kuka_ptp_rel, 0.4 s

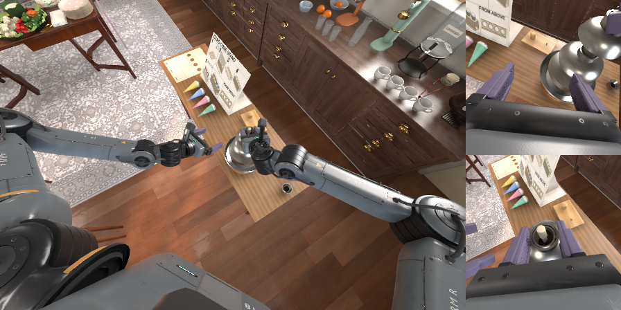R joints 77 21 -101 105 -25 -48 -73, 533 101 1127, 66 48 -58, 58 -81 0, 46. L joints 76 74 -124 129 15 -37 -105, 462 244 1075, 77 -27 -58, -32 -95 0, 94. Torso joints 590. Head 25 69. Camera 211 24 1697, 33 15 -93, 42 -91 0

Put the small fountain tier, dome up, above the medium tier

R: PTP_REL {A1 -0.49, A2 -0.19, A3 -1.28, A4 -0.72, A5 2.29, A6 0.10, A7 -1.33}
R: GRIP(36.2)
